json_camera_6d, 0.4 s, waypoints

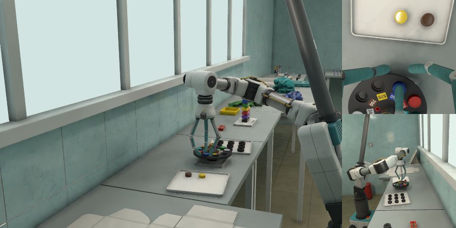R 139 155 1493, 2 98 21, -77 -12 63, 36, tips 0 -24 200, 21 12 199, -21 12 199. Base. Camera 1361, -2 -98 -21
{"arm": {"position": [0.139, 0.155, 1.493], "rotation": [-0.643, 0.179, -0.745, -0.766, -0.121, 0.632], "gripper": 0.036, "thumb": [0.000, -0.024, 0.200], "index": [0.021, 0.012, 0.199], "middle": [-0.021, 0.012, 0.199]}, "base": [0.000, 0.000, 0.000]}

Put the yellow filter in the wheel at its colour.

{"arm": {"position": [0.120, 0.197, 1.408], "rotation": [-0.631, 0.175, -0.756, -0.775, -0.121, 0.620], "gripper": 0.035, "thumb": [0.000, -0.024, 0.200], "index": [0.020, 0.012, 0.199], "middle": [-0.021, 0.012, 0.199]}, "base": [0.000, 0.000, 0.000]}
